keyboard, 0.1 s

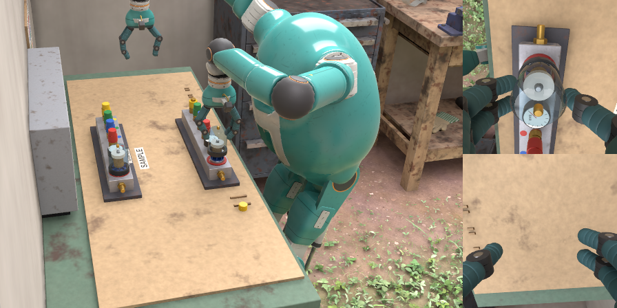R -256 772 1878, 0 100 0, -97 0 -25, 74, tips 0 -46 145, 12 45 146, -12 45 147. L 0 828 1466, 0 100 0, -96 0 -28, 44, tips 0 31 145, 12 -30 147, -12 -30 146. Base. Camera 973, 2 52 85, 100 -5 0

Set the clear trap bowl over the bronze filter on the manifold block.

L> f6 x15
